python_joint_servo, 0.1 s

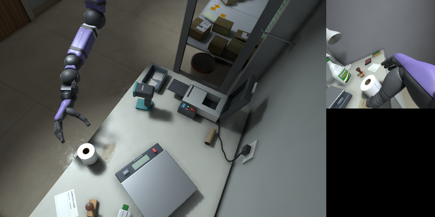R joints -12 16 68 -18 -15 72, 615 261 879, 30 85 -43, 94 -34 0, 93, tips 15 -10 122, 21 103 119, 4 105 123, -13 105 119, -28 102 98. Torso joints 325. Base. Camera 796 672 1676, -50 -16 -85, -46 88 10
arm.servo_j([-0.209, 0.283, 1.192, -0.315, -0.259, 1.264])
arm.gripper.move(0.093)
arm.move_thumb(0.015, -0.010, 0.122)
arm.move_index(0.021, 0.103, 0.119)
arm.move_middle(0.004, 0.105, 0.123)
arm.move_ring(-0.013, 0.105, 0.119)
arm.move_little(-0.028, 0.102, 0.098)
torso.move(0.325)
base.move(0.000, 0.000, 0.000)

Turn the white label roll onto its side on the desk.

arm.servo_j([-0.209, 0.281, 1.205, -0.316, -0.270, 1.268])
torso.move(0.299)
